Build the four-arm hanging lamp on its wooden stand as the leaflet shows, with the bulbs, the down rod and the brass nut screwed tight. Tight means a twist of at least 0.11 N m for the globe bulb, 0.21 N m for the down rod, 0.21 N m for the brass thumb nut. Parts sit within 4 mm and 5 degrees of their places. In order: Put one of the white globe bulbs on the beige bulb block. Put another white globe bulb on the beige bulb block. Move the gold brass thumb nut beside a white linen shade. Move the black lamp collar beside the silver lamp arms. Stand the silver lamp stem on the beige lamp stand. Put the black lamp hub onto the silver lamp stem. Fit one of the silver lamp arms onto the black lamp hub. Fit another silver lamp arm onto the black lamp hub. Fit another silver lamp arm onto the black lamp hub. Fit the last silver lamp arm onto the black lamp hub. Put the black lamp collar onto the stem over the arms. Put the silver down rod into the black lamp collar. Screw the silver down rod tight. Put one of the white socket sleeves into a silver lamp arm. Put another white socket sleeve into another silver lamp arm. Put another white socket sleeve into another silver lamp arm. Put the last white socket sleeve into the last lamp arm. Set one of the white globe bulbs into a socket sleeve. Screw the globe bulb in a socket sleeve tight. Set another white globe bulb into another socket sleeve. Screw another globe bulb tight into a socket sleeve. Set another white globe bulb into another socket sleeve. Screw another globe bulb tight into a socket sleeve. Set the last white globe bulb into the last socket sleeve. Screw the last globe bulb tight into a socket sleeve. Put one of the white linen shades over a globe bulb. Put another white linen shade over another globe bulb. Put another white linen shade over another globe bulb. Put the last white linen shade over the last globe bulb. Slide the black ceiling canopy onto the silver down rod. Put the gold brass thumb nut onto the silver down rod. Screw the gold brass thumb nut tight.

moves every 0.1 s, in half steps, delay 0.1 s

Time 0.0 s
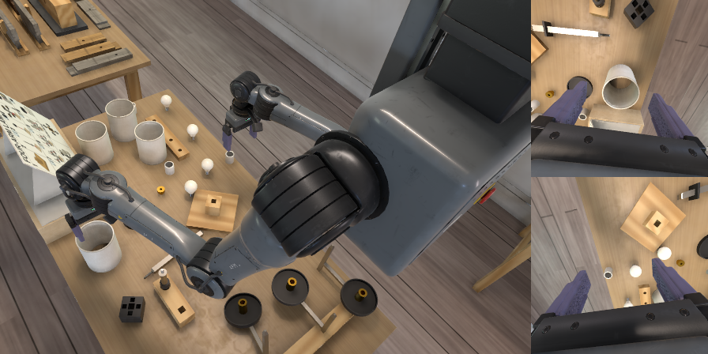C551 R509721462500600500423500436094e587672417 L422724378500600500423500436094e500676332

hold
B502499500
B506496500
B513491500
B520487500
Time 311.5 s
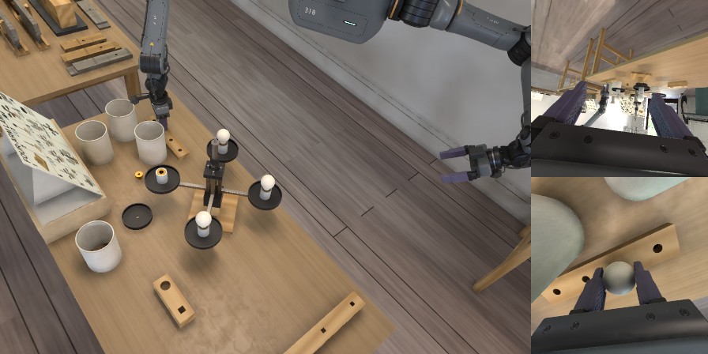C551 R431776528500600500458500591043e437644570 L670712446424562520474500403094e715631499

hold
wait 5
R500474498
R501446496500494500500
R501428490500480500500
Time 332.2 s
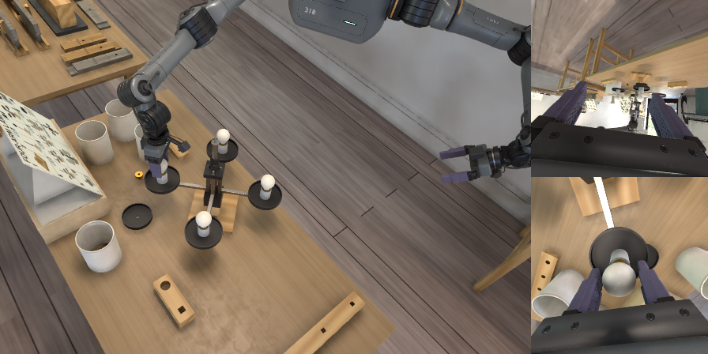C551 R449736441499600500504500400055e470654509 L670712446424562520474500403094e715631499

R500500500502394500500
R500500498500394498500
R500500500502394499500
R500498500502394500500
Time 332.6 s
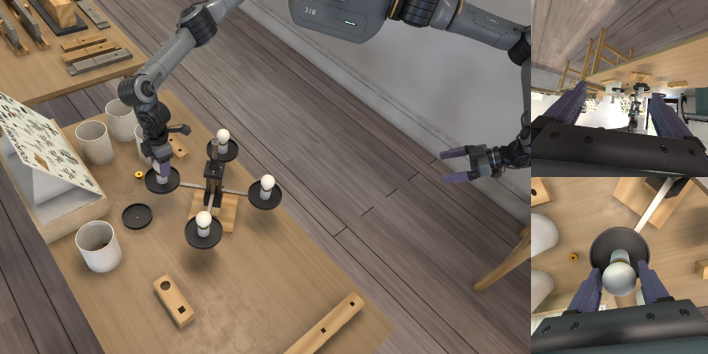C551 R448736441499600500575501434055e471652508 L670712446424562520474500403094e715631499

R500500500500394500500
R500500502502396500500
R500500500502394500500
R500498498500394500500
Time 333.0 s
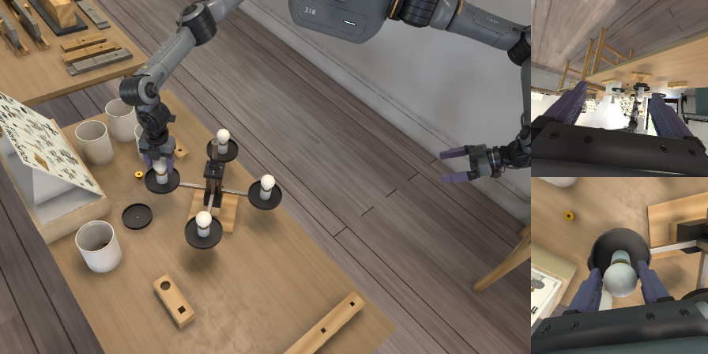C551 R449736441499600500600501509055e471650508 L670712446424562520474500403094e715631499

R500500500502394500500e498488500
R500500502502394500500
R500498498502394500500
R500500500502394500500
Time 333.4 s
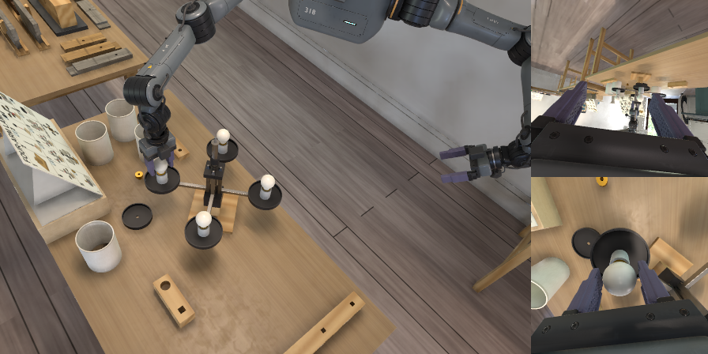C551 R449736441499600500562501578055e470648508 L670712446424562520474500403094e715631499

R500500500500402500497
R498500501500440500500
hold
hold
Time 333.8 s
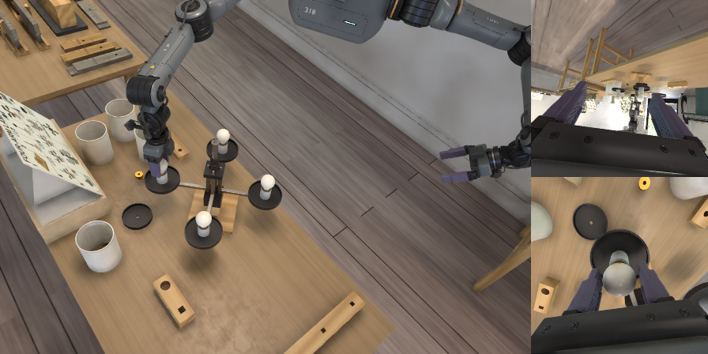C551 R448736441498600500520501598052e469647508 L670712446424562520474500403094e715631499

R502500499500500500497
hold
R500500500500500500497
hold
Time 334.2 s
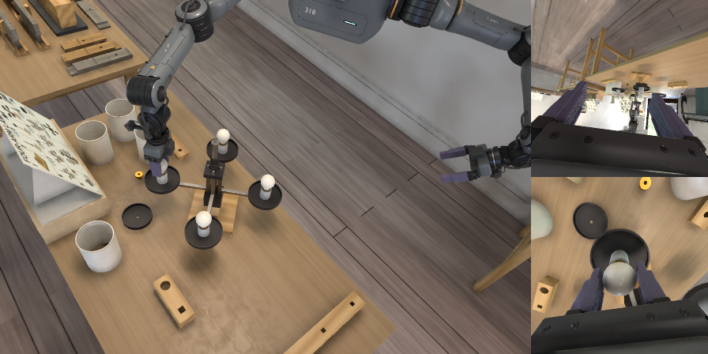C551 R449736441498600500520501598046e469647508 L670712446424562520474500403094e715631499

R500500500500500500497
hold
R500502500500500500497
hold
R500500500500508500497
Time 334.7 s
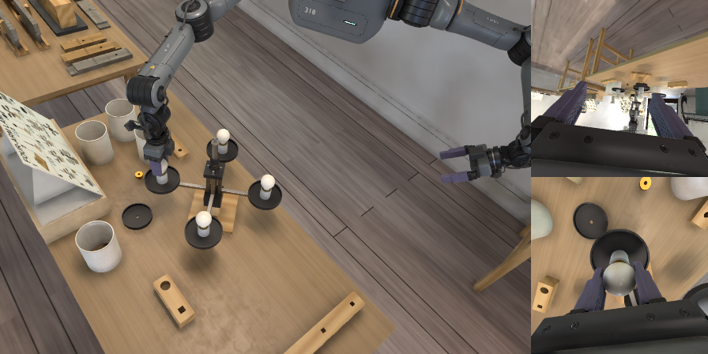C551 R449736441498600500520501598043e469647508 L670712446424562520474500403094e715631499

R500500500500544500500
R500500500500584500500
R500500500498600500500
R500500500498602500500
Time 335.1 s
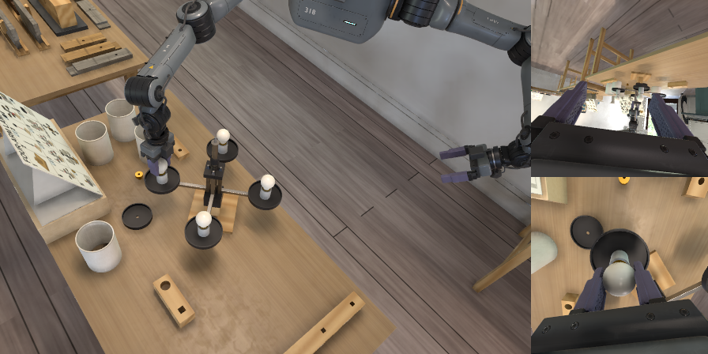C551 R449736441499600500566501575043e470649508 L670712446424562520474500403094e715631499

R500500500498604500500
R500500500498604500500
R498500500500604500500
R498500500500604500500
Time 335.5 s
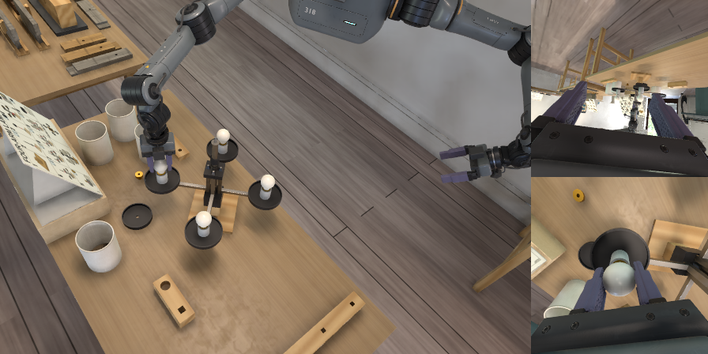C551 R449736441499600500600501505043e471650508 L670712446424562520474500403094e715631499

R499500498498604501500
R500502500498604501500
R500502500498604500500
R503500497498604500500
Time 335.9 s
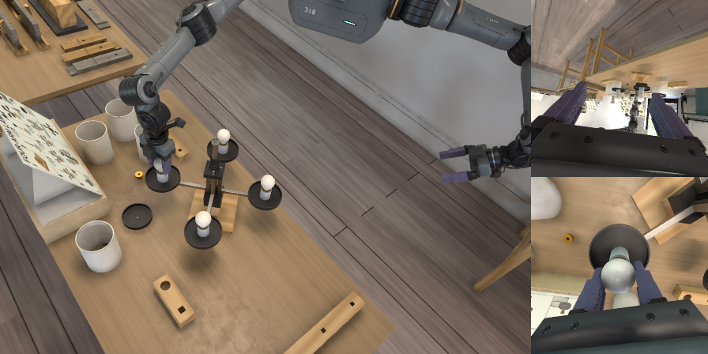C551 R448736441498600500574501433043e470652509 L670712446424562520474500403094e715631499

R505502497498600500500
R507504498498594500500
R507502498498588500500
R505500497498580500500
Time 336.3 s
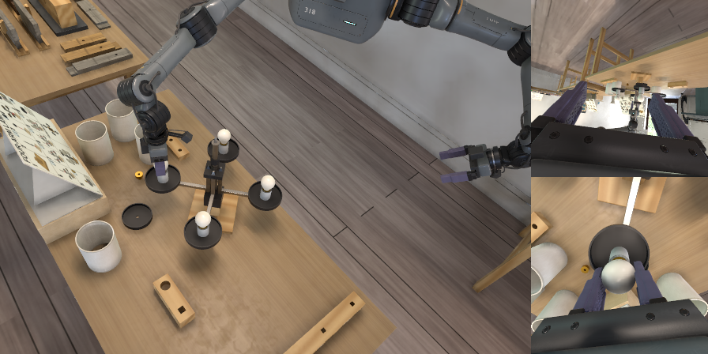C551 R448736441498600500512500401045e470653509 L670712446424562520474500403094e715631499

R503500497498572500507
R502502499498560500514
R500500500500536500500
hold
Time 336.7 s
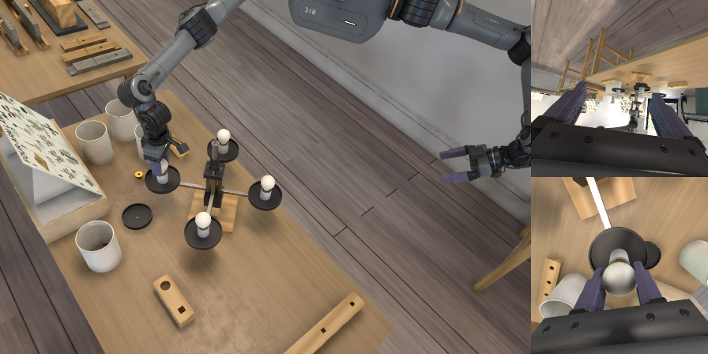C551 R449736441499600500471500404043e471654509 L670712446424562520474500403094e715631499

hold
hold
R500502500
hold
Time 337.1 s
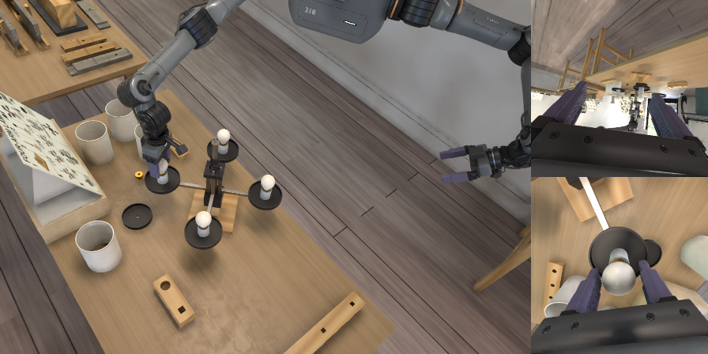C551 R449736441498600500470500405059e471654509 L670712446424562520474500403094e715631499

R500500500
hold
hold
hold
R491474485494500500500
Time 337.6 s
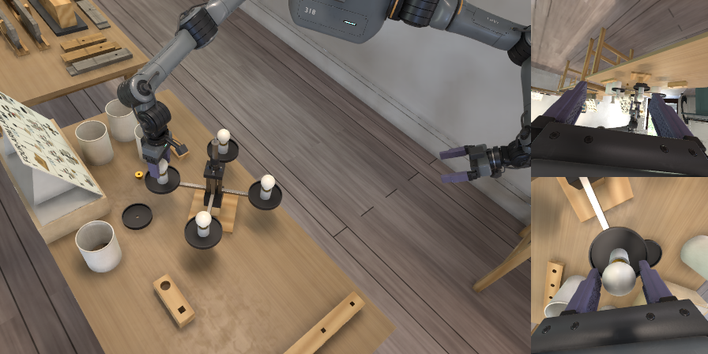C551 R449736441498600500470500405059e471654509 L670712446424562520474500403094e715631499

R481454477489500501500
R469466500493494502500e469488523
R462490534498486501500e452494541
R455506561500482500497e438502563
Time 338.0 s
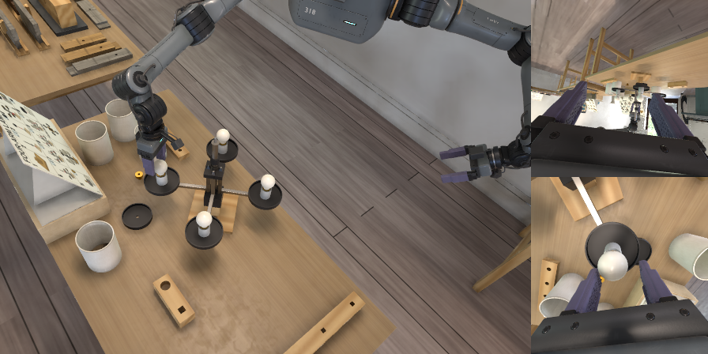C551 R444730440497600495473494404059e464652514 L670712445424562520474500403094e715631499

R450518582500476498500e432510580
R443528599502474499500
R440530604502472499500
R439528600502472499497
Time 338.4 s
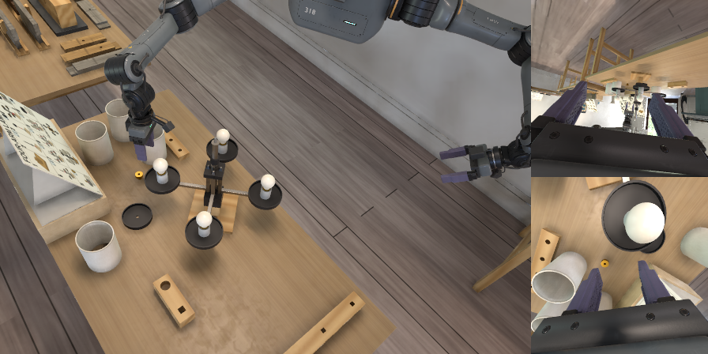C551 R432734459498600495491495401056e450655534 L670712446424562520474500403094e715631499

R439528600502472499500
R439528600502474499497
R439528602502474499500
R439528602502472500497
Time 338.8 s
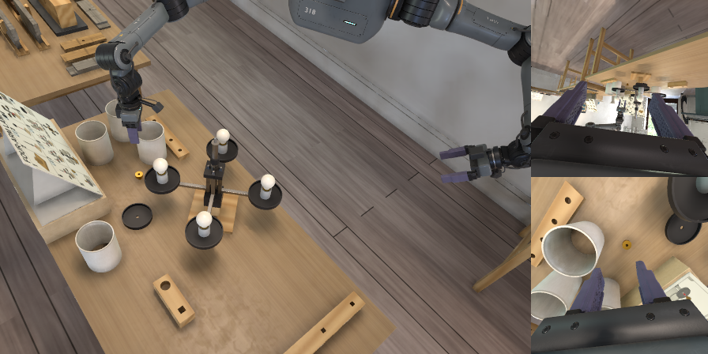C551 R419740482500600497512497401050e443655551 L670712446424562520474500403094e715631499

R439528602502472500500
R441528600502474500497
R446524589502476500500
R454520575502478500497
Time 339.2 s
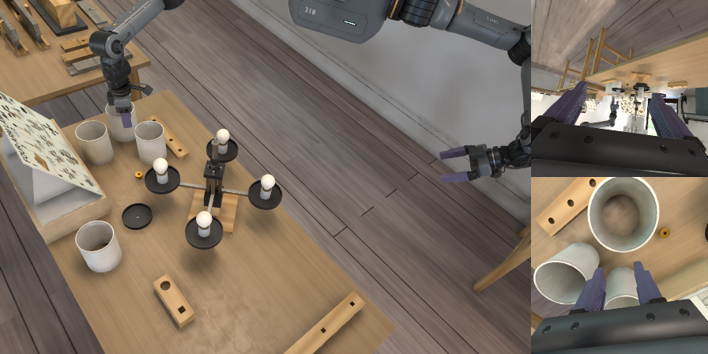C551 R406747504500600499532499405044e440653565 L670712446424562520474500403094e715631499

R468516554502484500500
R479510534502492500497
R492504516
R497500503500500500496
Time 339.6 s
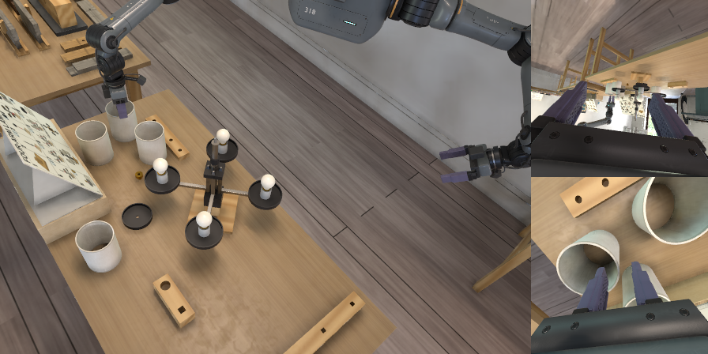C551 R400750514500600500542500409038e440653569 L670712446424562520474500403094e715631499

hold
hold
R500500500
hold
R500516500
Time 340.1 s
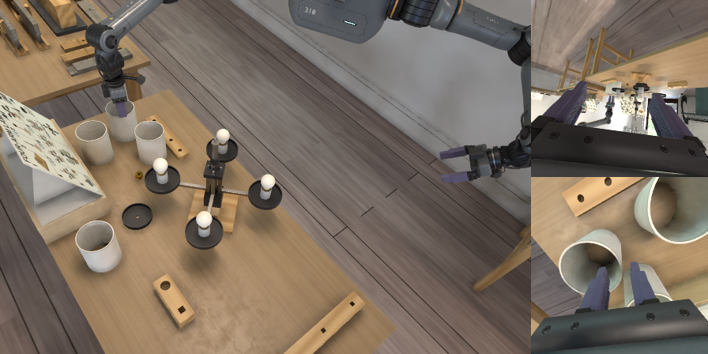C551 R399749514500600500542500409034e440653569 L670712446424562520474500403094e715631499

R500536498
R503546497
R502544499
R500530500
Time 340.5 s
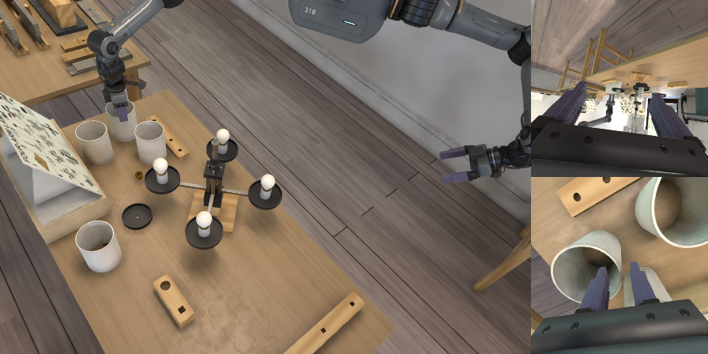C551 R400757514500600500542500409034e441657565 L670712446424562520474500403094e715631499

hold
R498502500
R498500500500498500466
hold
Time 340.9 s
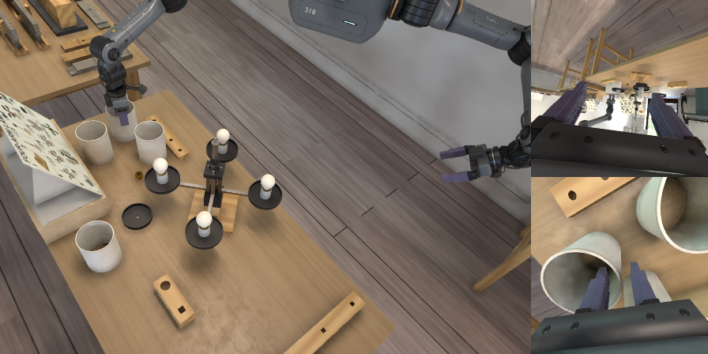C551 R399760514500600500542500409034e442658564 L670712446424562520474500403094e715631499

R502500500500500500500
hold
R500500500
hold
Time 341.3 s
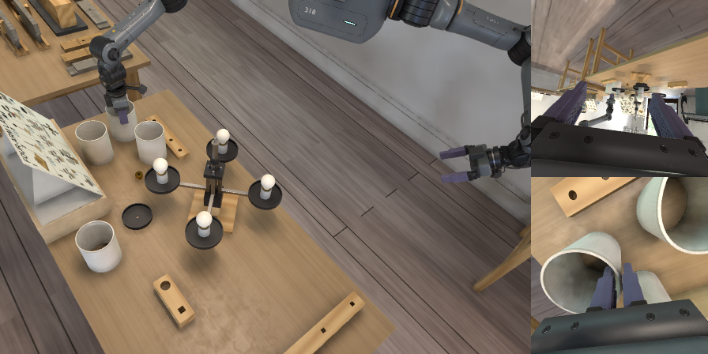C551 R400760514500600500542500409004e442658564 L670712446424562520474500403094e715631499

hold
hold
R500472500e491478512
R502442499500496500500
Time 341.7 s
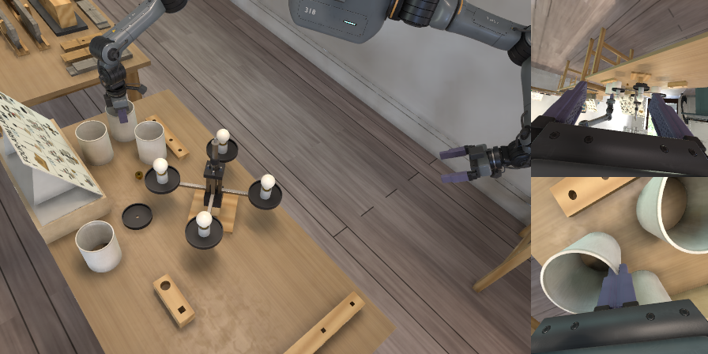C551 R400758514500600500542500409003e441656565 L670712446424562520474500403094e715631499

R504424499500484500500
R513416497500468500500
R522398495500452500500
R526388494502442500500
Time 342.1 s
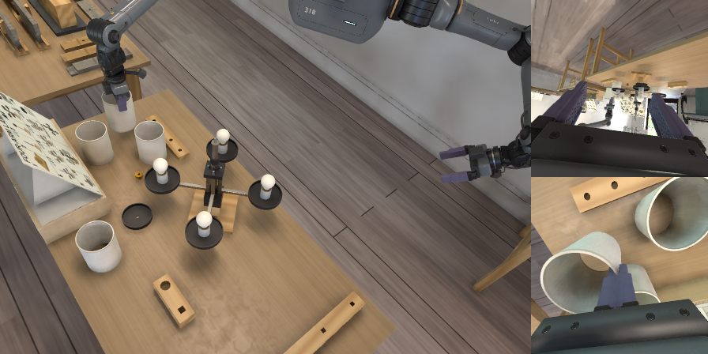C551 R403738513499600499562500421003e438646573 L670712446424562520474500403094e715631499

R522406495502450499500
R517432496500464498500e494468509
R516446496500470498500e495466505
R513446497500472500500e494458507
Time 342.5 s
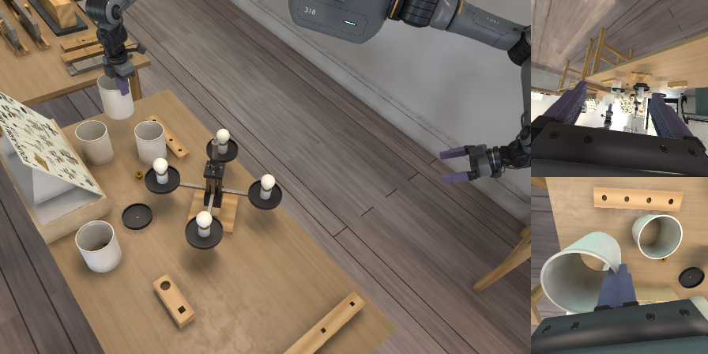C551 R407721512500600500583500445003e436638577 L670712446424562520474500403094e715631499

R514448495500472500500e495454505
R515452498500472500500e497456503 Le502500500
R519454497500472500500e499458504 Le502500500
R519456497500472500500e500458502 Le502500500
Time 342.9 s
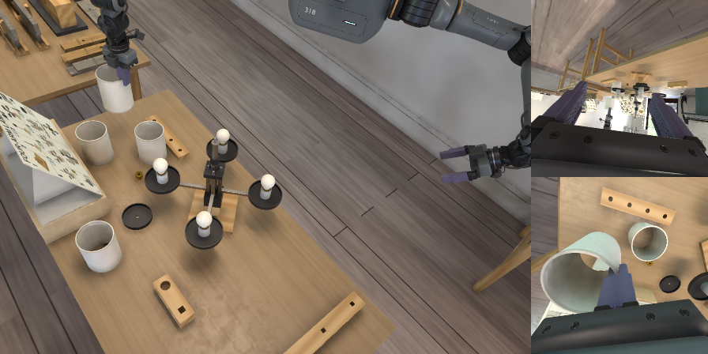C551 R410711512500600500593500464003e436628578 L670712446424562520474500403094e715631499

R518456494500472500500e500458500 Le500502500
R527454492502468500500e502458499
R540452490502460500500e503456503
R551450488500454500500e504456499
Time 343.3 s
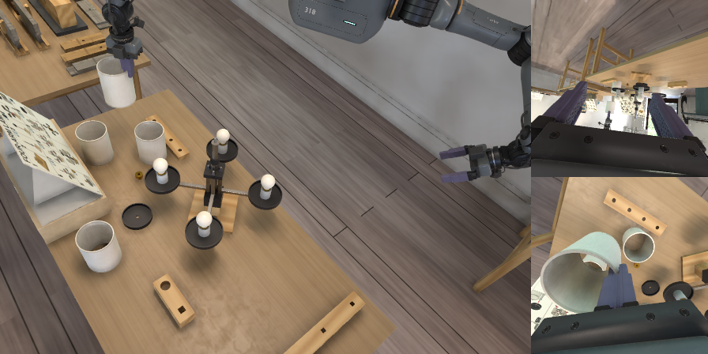C551 R417700510499600500599501489003e436619579 L670712446424562520474500403094e715631499

R565454488500448500500e505462497
R587462481500438500500e505462495
R607476476500432498500e504468483
R618488475502432499500e504472470
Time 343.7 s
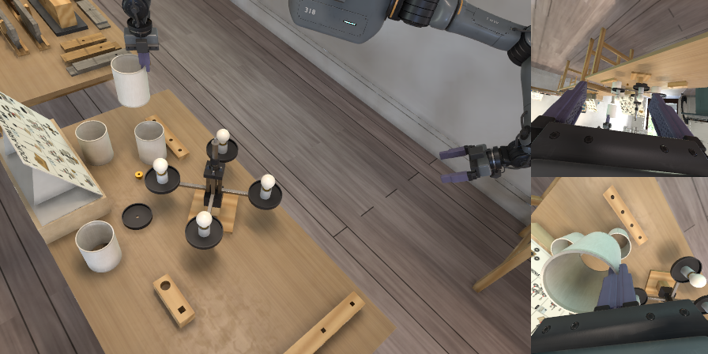C551 R435692506499600500594501534003e437611577 L670712446424562520474500403094e715631499

R625496472500434500500e507470458
R625498470498434500500
R625500470500434498500 L500500500
R628500469500434498500
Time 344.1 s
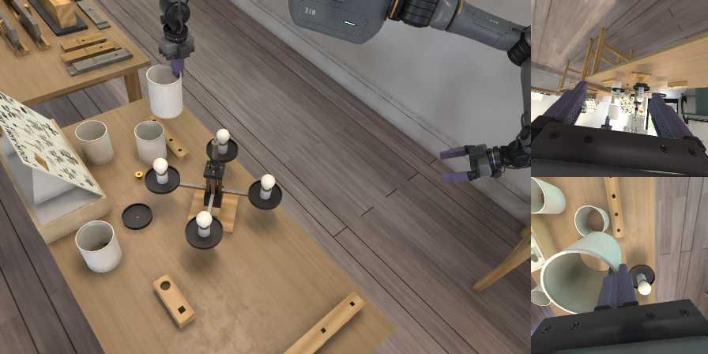C551 R463692500499600500565501576003e439604566 L670712446424562520474500403094e715631499

R628500469500434498500e526458414
R627502471500434498500e537458404
R612514473499442498500e535474412
R588536479499454498500e531496421
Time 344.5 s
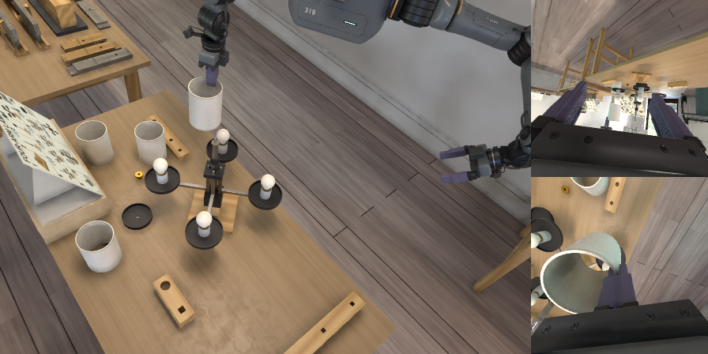C551 R489693494499600500522500597003e446596546 L670712446424562520474500403094e715631499

R555560485499472498500e521518435
R525580492e504548453
R507582498e491568473
R500574498498500500500e488570482
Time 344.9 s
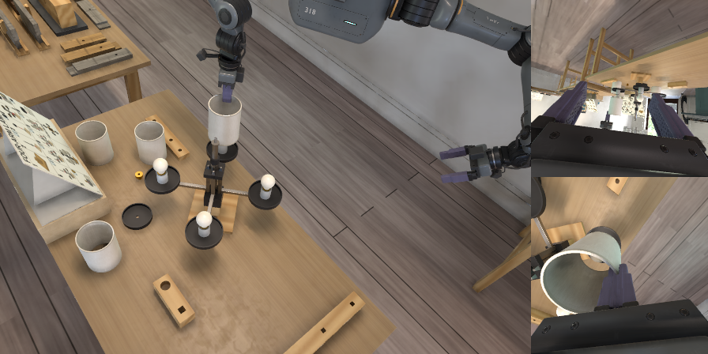C551 R496709492500600500510500599003e448604535 L670712446424562520474500403094e715631498

R500556498
R500536500
R498516500
hold
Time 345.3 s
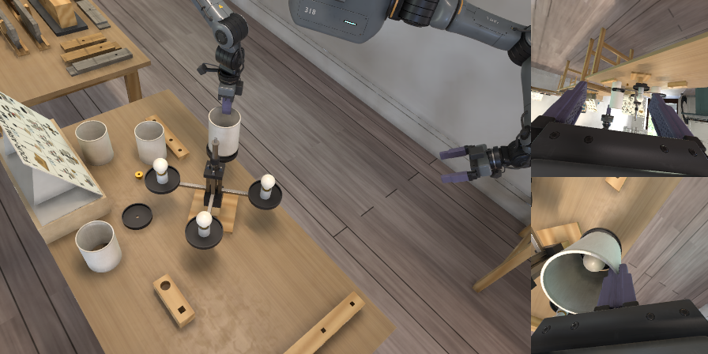C551 R496717492500600499510501600003e447611533 L670712446424562520474500403094e715631498

R500500500
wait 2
R499506498
R499516498501500502500e502518490
R499520498e497526495
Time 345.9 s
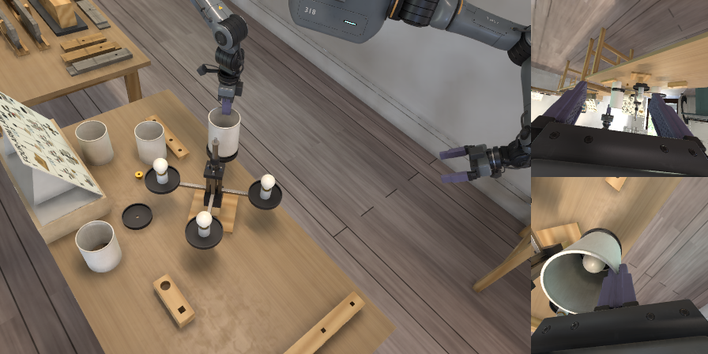C551 R496718492500600500510501600003e447613532 L670712446424562520474500403094e715631499

R500520498e494524500
R500512500
R500504500
hold
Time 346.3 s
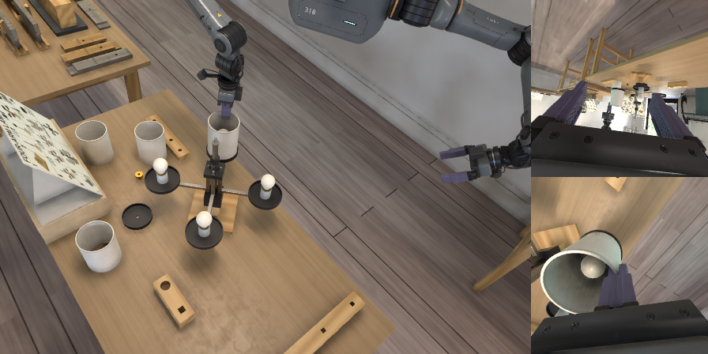C551 R496722492499600500510500600003e447617532 L670712446424562520474500403094e715631499

R500500500
hold
R500502500
R500508500
R500508500
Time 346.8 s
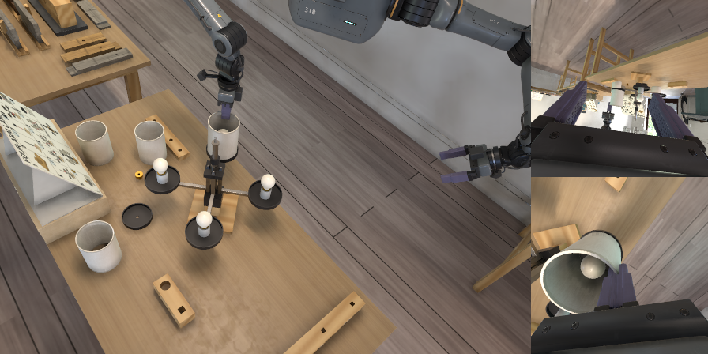C551 R496723492499600500510500600003e447617531 L670712446424562520474500403094e715631499

hold
hold
R500502500500500500521
hold
hold
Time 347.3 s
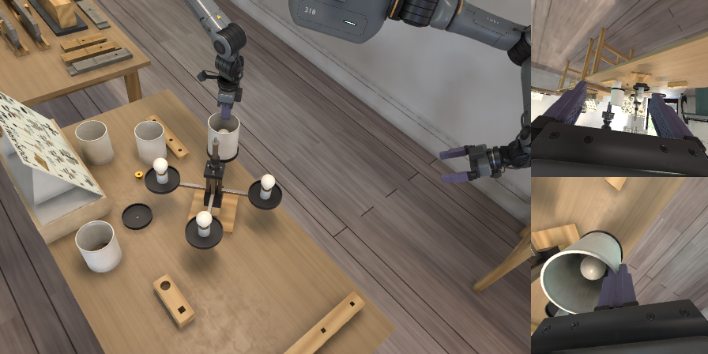C551 R496723492499600500510500600003e446617532 L670712446424562520474500403094e715631499

hold
hold
hold
hold
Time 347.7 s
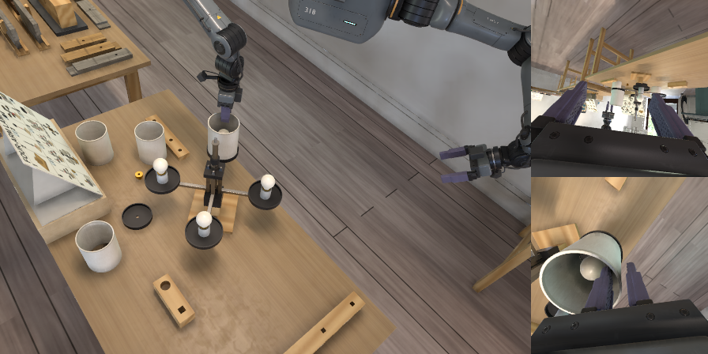C551 R496723492499600500510500600024e447618532 L670712446424562520474500403094e715631499

hold
R500468500
R494436500500504500510
R472420505500512500500
R449422514502522500500
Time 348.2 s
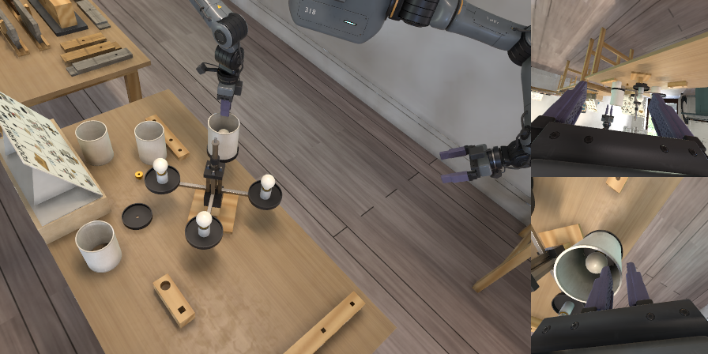C551 R493712492499600499514501599024e445612537 L670712445424562520474500403094e715631499

R424466522502530500500
R407518524500536500500e470518577
R402558526500536498500e477534566
R407578524500534500500
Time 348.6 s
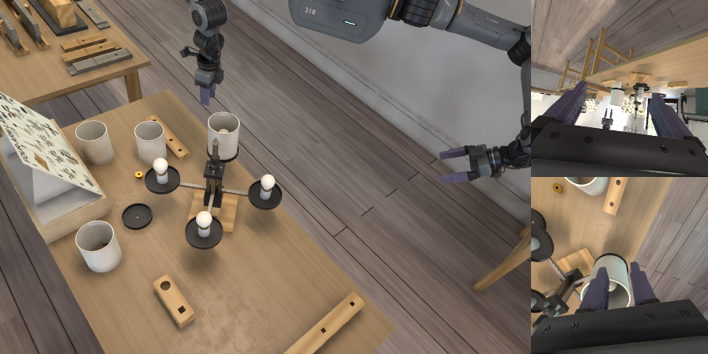C551 R475713497500600500538500592034e439615553 L670712446424562520474500403094e715631499

R409586524500534500500e486554548
R412586523500532500500e486556548
R409586524500532502500e491554541 Le500494498
R410584522500532502500
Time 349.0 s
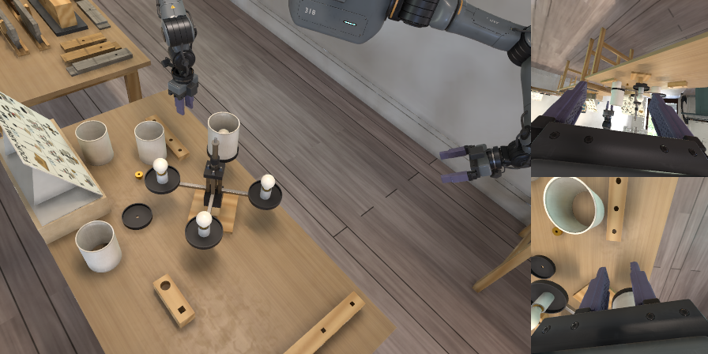C551 R455731502500600501560500580034e436626563 L670712446424562520474500403094e715631499

R416580522500530500500
R425570520498528500500
R440554516498522501500
R460536510500514502500
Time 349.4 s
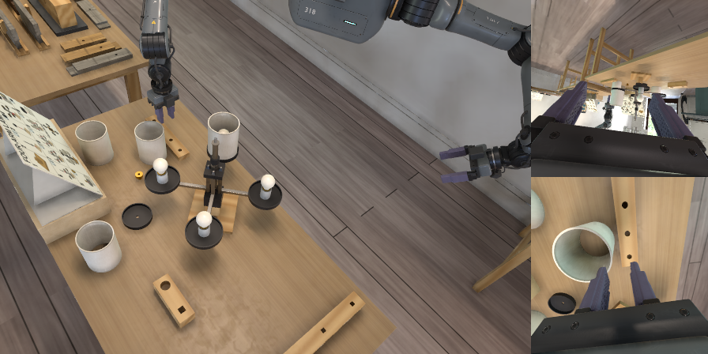C551 R438747507500600500575500566034e436632565 L670712446424562520474500403094e715631498

R481518503
hold
hold
hold
R503522497
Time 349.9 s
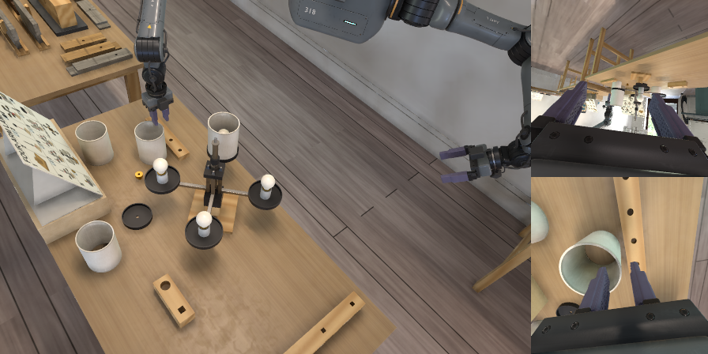C551 R436749507500600500577500564034e436633565 L670712446424562520474500403094e715631498

R505544495498502500500
R505550495e504530483
R500542498
R500524500
